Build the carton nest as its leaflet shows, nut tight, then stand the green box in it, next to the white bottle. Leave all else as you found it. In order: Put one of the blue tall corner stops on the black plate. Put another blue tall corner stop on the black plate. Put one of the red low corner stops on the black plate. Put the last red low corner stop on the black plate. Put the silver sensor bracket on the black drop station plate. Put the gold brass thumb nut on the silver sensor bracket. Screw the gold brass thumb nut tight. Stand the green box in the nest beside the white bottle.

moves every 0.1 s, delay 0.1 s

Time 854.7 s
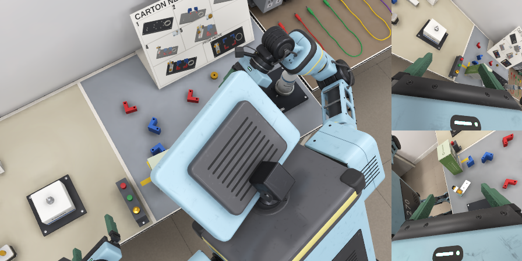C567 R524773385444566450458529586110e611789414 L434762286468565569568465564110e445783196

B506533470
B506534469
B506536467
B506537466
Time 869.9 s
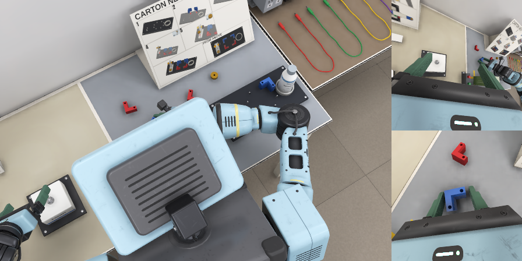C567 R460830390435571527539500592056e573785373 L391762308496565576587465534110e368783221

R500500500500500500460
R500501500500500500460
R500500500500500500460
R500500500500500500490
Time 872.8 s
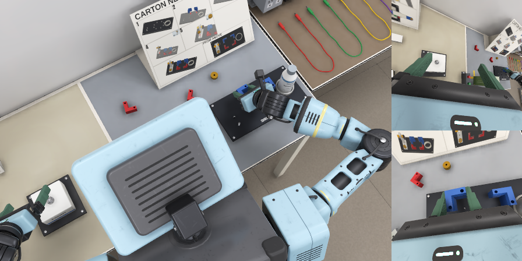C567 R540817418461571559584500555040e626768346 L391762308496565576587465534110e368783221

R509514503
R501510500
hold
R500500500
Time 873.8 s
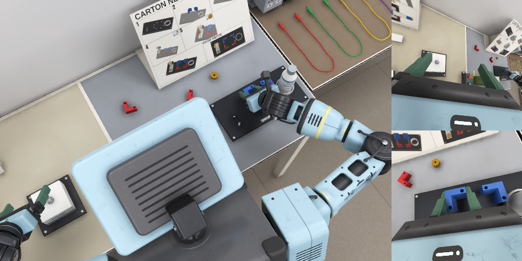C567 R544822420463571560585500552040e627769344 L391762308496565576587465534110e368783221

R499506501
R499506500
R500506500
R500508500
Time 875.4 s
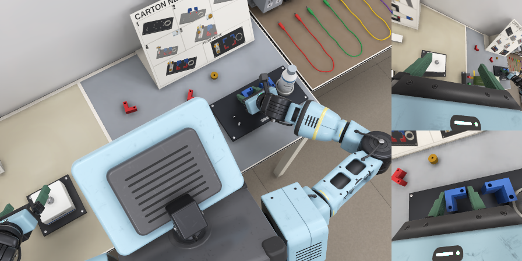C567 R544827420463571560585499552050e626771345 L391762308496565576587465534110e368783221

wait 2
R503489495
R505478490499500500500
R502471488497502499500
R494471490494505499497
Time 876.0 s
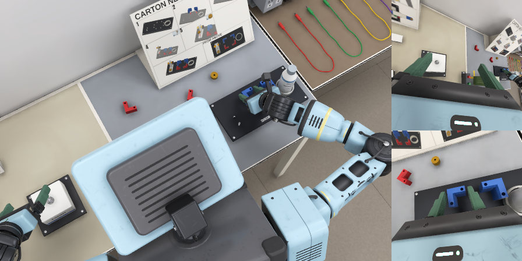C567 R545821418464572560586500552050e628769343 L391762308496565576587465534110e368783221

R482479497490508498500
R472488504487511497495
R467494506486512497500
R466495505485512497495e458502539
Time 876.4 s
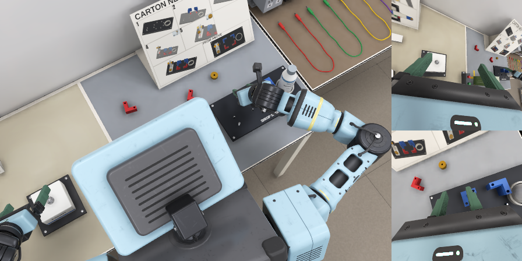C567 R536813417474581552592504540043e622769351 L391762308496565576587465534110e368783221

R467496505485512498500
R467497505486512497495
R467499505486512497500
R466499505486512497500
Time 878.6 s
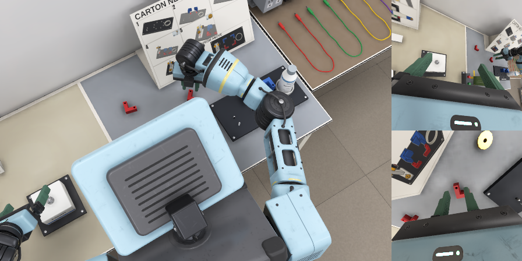C567 R495822421500600500599500486033e557772377 L391762308496565576587465534110e368783221

R500519500
R500516500
R500509500
R500503500
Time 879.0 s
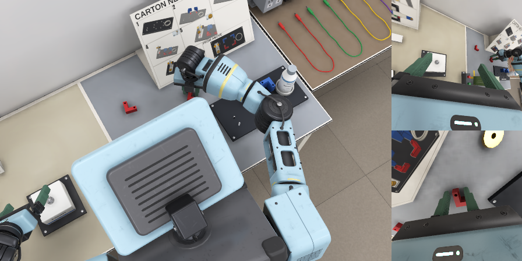C567 R495830421500600500599500486033e557776376 L391762308496565576587465534110e368783221

hold
R500500500500500500467
hold
hold
hold
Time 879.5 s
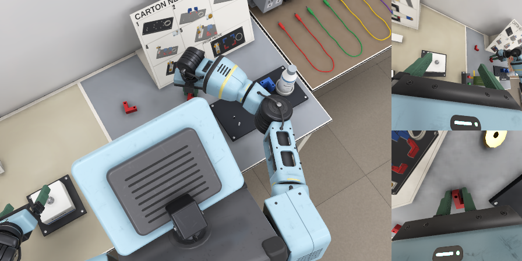C567 R495832421500600500599500486019e557777376 L391762308496565576587465534110e368783221

hold
hold
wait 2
R502487500500499500500
R504474499500497500500
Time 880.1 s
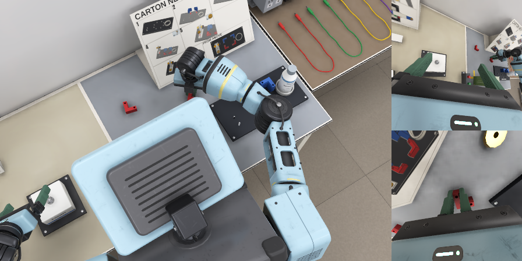C567 R495831421500600500599500486014e557777376 L391762308496565576587465534110e368783221

R511474498500491500500
R518482497500485500500
R521487496500482500500
R521489496500481500500
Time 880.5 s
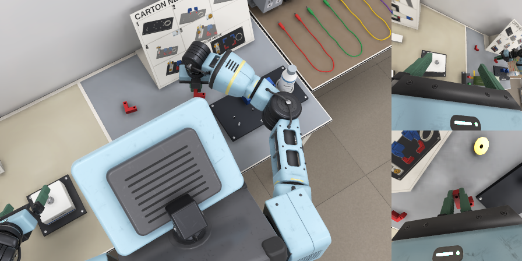C567 R500821420500600500600500503014e562772377 L391762308496565576587465534110e368783221

R521490496500481500500
R522490496500481500500
R522491496500482500500
R522493496500482499500
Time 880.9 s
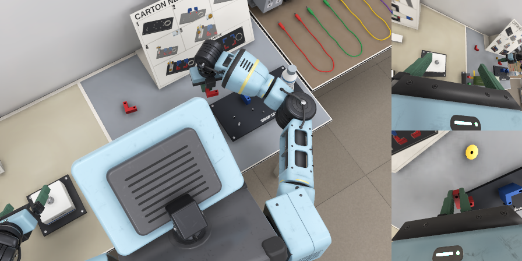C567 R508818419500600500596500528014e572771376 L391762308496565576587464534110e368783221

R521494496500481499500
R521494496499481500500
R522494496499482500500
R522495496500482500500
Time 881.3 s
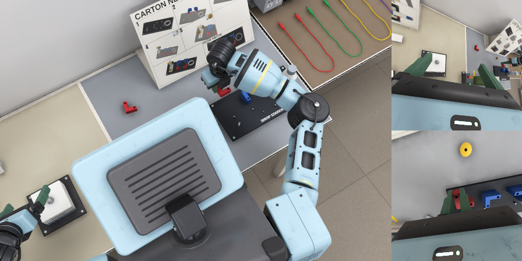C567 R519814417500600500583500556014e581769375 L391762308496565576587464534110e368783221

R521497496500482500500
R521498496500481500500e520495493
R522498496500481499500
R522497496500482500500
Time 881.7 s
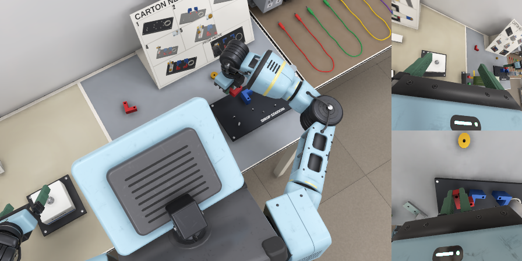C567 R527813416500600500567500575014e590768372 L391762308496565576587464534110e368783221

R521498496500482500500
R521500496500482500500
R521501496500481500500
R522501496500481500500
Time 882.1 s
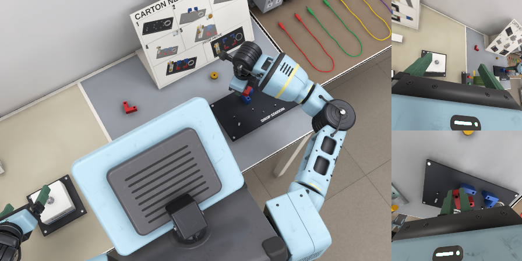C567 R538812414500600500540500592014e598767369 L391762308496565576587465534110e368783221

R522501496500482500500
R521502496500482499500
R521503496500481499500
R522504496500482500500
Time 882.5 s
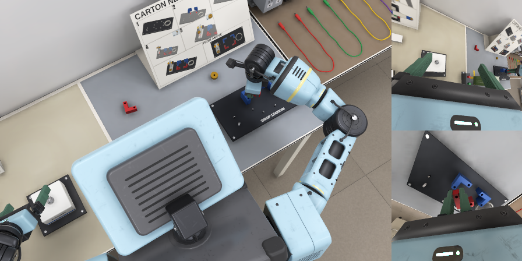C567 R546813413500600500517500599014e605767364 L391762308496565576587465534110e368783221

R522505496500482500500
R521505496500481500500
R521506496500481500500
R522506496500482500500
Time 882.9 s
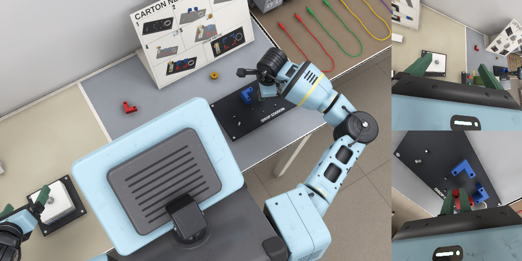C567 R557815411500600500485500599014e612767359 L391762308496565576587464534110e368783221

R522507496500482499500
R521507496500482499500
R519508496500483500500
R517510497500485500500
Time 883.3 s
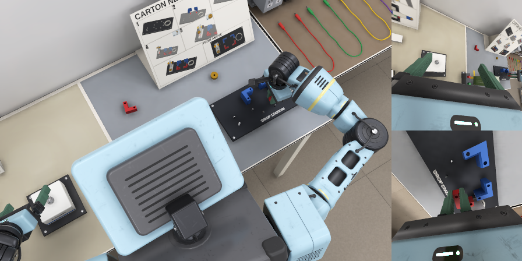C567 R566818409501600500459500591014e618767354 L391762308496565576587465534110e368783221

R511514498500490500500
R505515499
R502510500500499500500
hold
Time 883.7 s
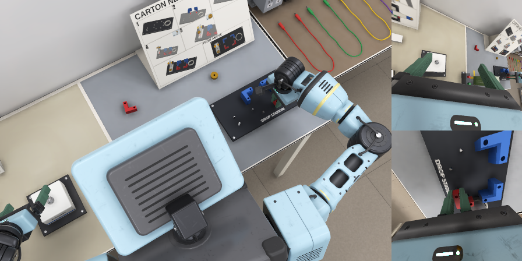C567 R570824408500600500448500585014e621767351 L391762308496565576587465534110e368783221

hold
hold
R499500500
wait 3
R500503500
R500506500499501500500
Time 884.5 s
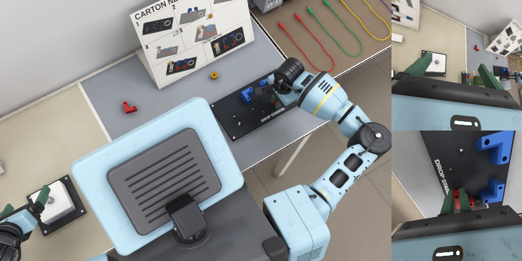C567 R570824408500600500448500585014e621768351 L391762308496565576587465534110e368783221

R500508500
R500507500
R500508500
R500508500
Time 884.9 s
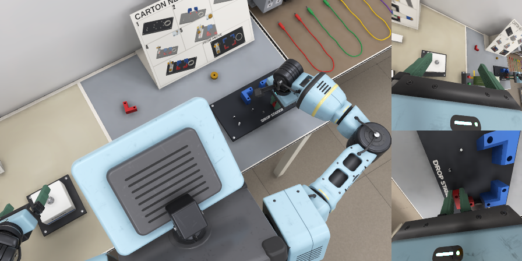C567 R570827408500600499448501586014e621769351 L391762308496565576587465534110e368783221

R500506500
hold
hold
R500500501500500500500
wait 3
R500501500500500500510
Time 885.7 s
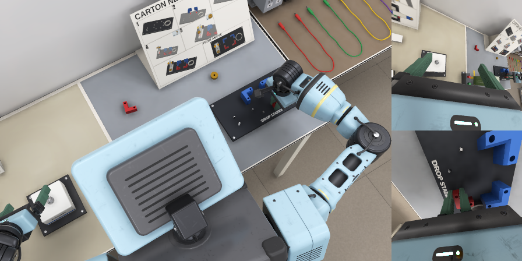C567 R570829409500600500448500586014e621769351 L391762308496565576587465534110e368783221

hold
R500500500
hold
hold
hold
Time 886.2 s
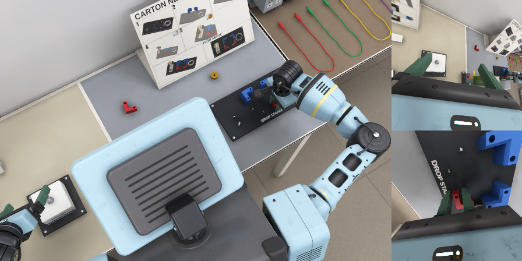C567 R570829409500600500448500586024e621769351 L391762308496565576587465534110e368783221

R499487500
R494475499500502501500
R479475498501508503500
R463482498501513504500
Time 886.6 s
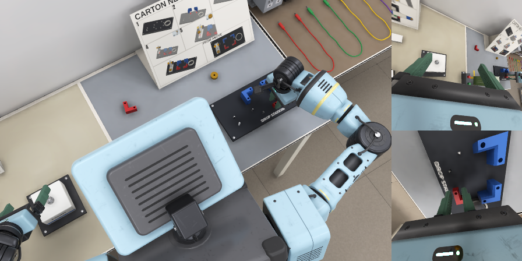C567 R568822408499600500451499587024e621768352 L391762308496565576587465534110e368783221

R454487499502516505500
R452491498502518506500
R453493498502518507500
R452494498502518507503e481503515
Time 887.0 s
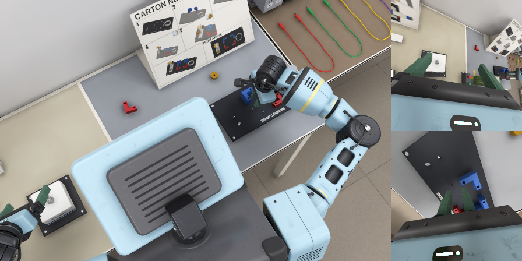C567 R548817407492600504474494596024e615769357 L391762308496565576587465534110e368783221

R452494499502518506500e479501516
R452494499503518506500
R452495498503517507500
R452495498502517507500
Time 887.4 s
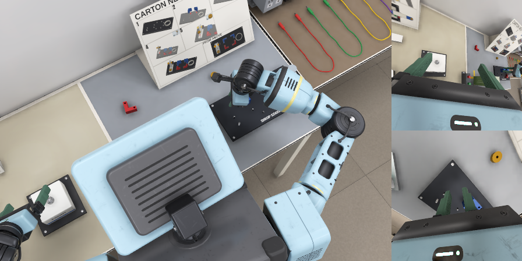C567 R527814406484598511501489599027e605770364 L391762308496565576587465534110e368783221

R453496499502518506500
R453497500502518506503
R453497499502518507500
R452497499503518507500
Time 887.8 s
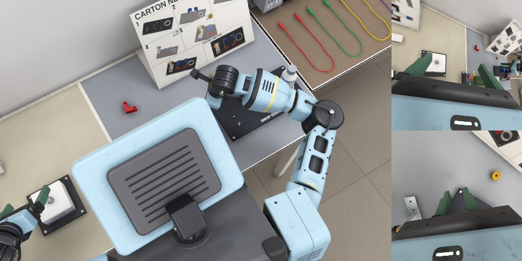C567 R509813406480596518525487596030e592773371 L391762308496565576587465534110e368783221

R453498499503518506500
R453499499502518506500e462502509
R453499499502518507500e461502507
R453499499503518507500e458502505
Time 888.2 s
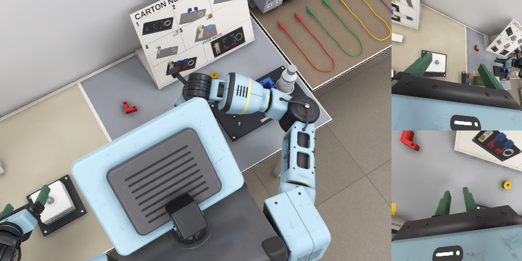C567 R486812405477593528554488583030e575774375 L391762308496565576587465534110e368783221

R454500498503517506500
R454499499503517506500
R454501499502518506500
R453501499502518506500
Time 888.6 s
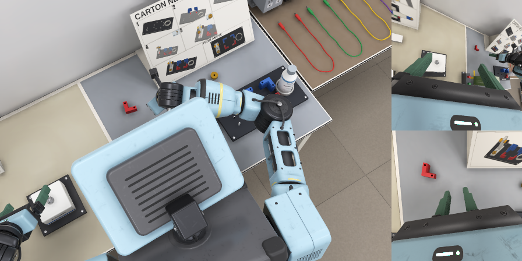C567 R466812404477590538575491566030e556775376 L391762308496565576587465534110e368783221

R454502498503518506500
R455502499503517507500
R458504500502516506500
R463508501502514505500
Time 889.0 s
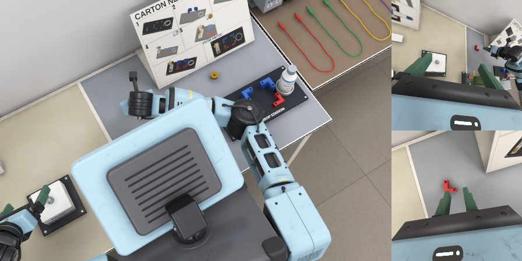C567 R446813403480586546590497543030e535776372 L391762308496565576587465534110e368783221

R477512503502508503500
R490515504501503502500
R499511504
hold
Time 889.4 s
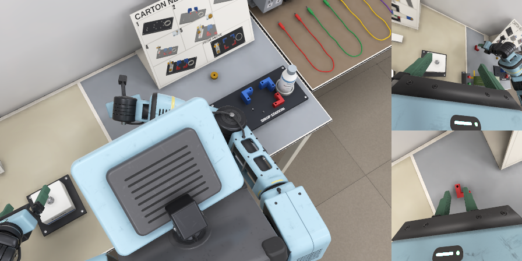C567 R437818404482585550594500533030e523777366 L391762308496565576587465534110e368783221

hold
hold
hold
R499509505
R498518509500499499500
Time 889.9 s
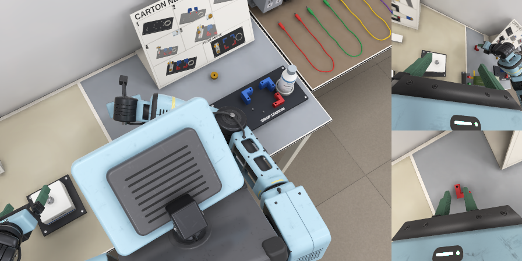C567 R437818405482585550594500533030e523778367 L391762308496565576587465534110e368783221

R497522509
R497520507
R498518506
R499514505
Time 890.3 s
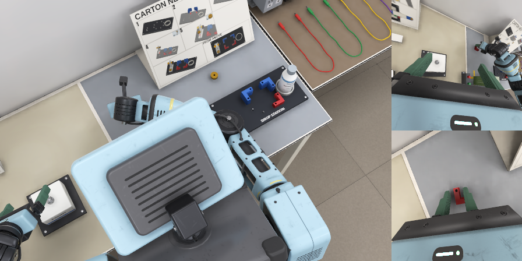C567 R436826408482585550594499534030e521781365 L391762308496565576587465534110e368783221

R499508503
R500503501
hold
R500500500500500500470
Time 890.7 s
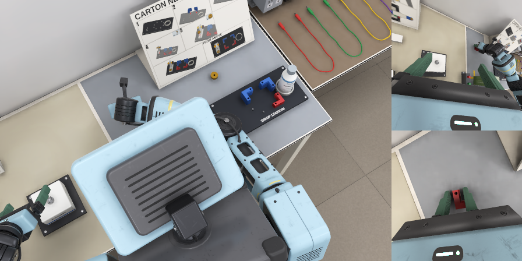C567 R436830409482585550594499534030e520782364 L391762308496565576587465534110e368783221

hold
hold
hold
hold
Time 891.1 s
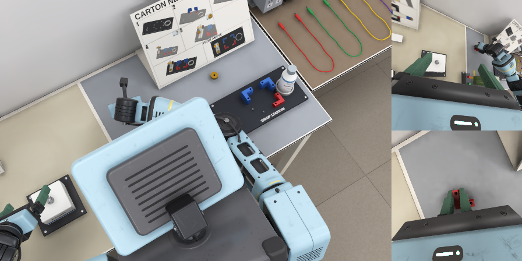C567 R436830409482585550594499534014e520782364 L391762308496565576587465534110e368783221

hold
R503487500
R508476499
R524476498500499500500
R541484498500498500500
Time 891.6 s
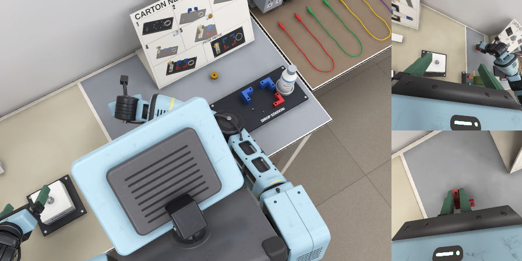C567 R437825409482585550594500534014e523780365 L391762308496565576587464534110e368783221

R551489499500497500500
R553492497499497500500
R553493496499497499500
R553495497500498499500
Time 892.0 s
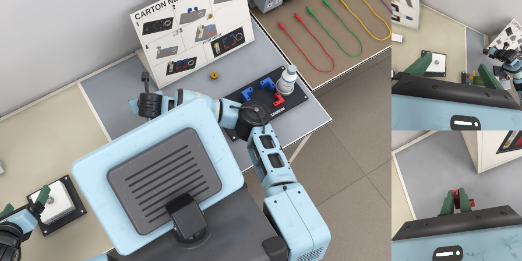C567 R457819409480585549592500538014e544781373 L391762308496565576587464534110e368783221

R553496497500498500500
R554497497499497500500
R554497497499497499500e555495495
R553498497500497499500e555494491
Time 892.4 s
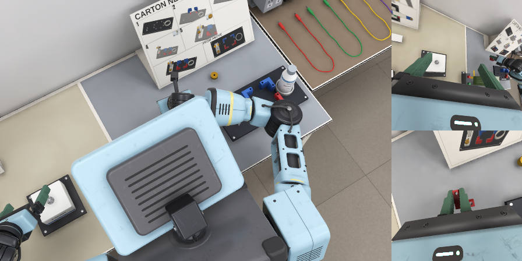C567 R480817408478585549591500542014e568782374 L391762308497564576587464534110e368783221

R553498497500497500500e554493487
R554500497499497500500
R553500497
R553501497500498500500
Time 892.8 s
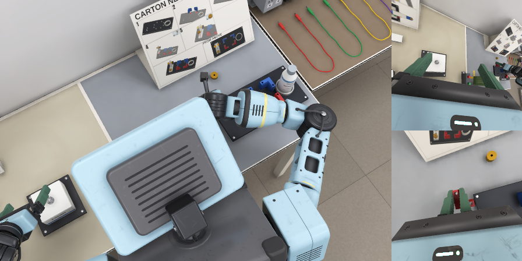C567 R503816407476585547589500546014e592779369 L391762308496565576587464534110e368783221

R553502497500497500500
R553503497500497499500
R553502497500497499500
R552503497500497500500
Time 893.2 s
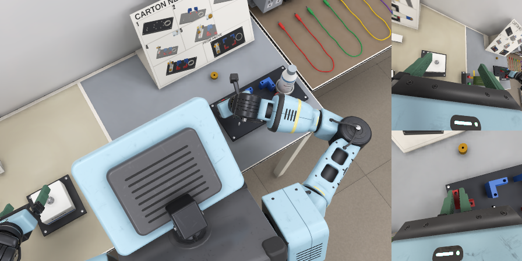C567 R526817406474585546587499549014e614775357 L391762308496564576587464534110e368783221

R548505497500498500500
R541507498500498500500
R526511499
R511515500
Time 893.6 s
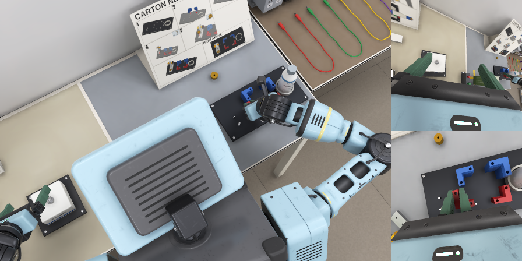C567 R547819405473585546585499552014e629768342 L391762308496564576587464534110e368783221

R502511500
hold
hold
hold
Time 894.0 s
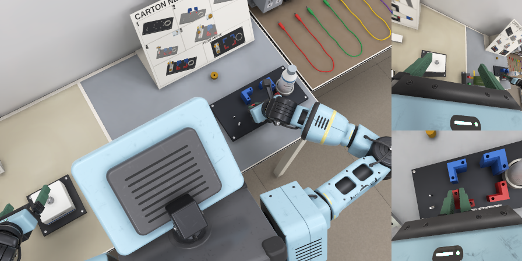C567 R550823404473585545585499552014e630767340 L391762308496565576587465534110e368783221

hold
R500503500499500499500
R500506500
R500508500
R501508500
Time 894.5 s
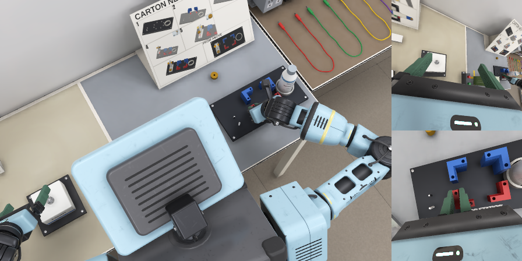C567 R549824404473585545585499553014e630768340 L391762308496565576587465534110e368783221

R500508499
R500508499
R500505500
R500503500
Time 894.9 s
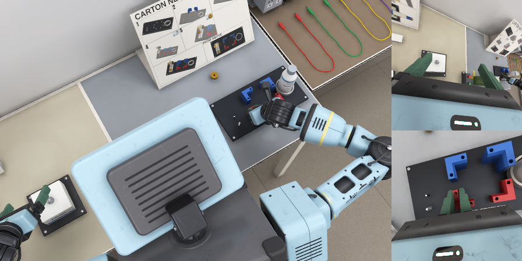C567 R550827404473585545585499552014e630769341 L391762308496565576587465534110e368783221

hold
hold
R500500500500500500500
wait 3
R500500500500500500510
hold
hold
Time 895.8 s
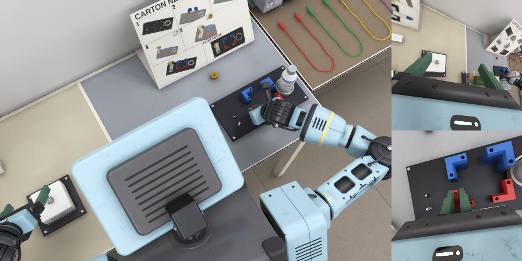C567 R550827404473585545585499552014e630769340 L391762308496565576587465534110e368783221

hold
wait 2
R502488496
R502476490499502500500
R494469483498507500500
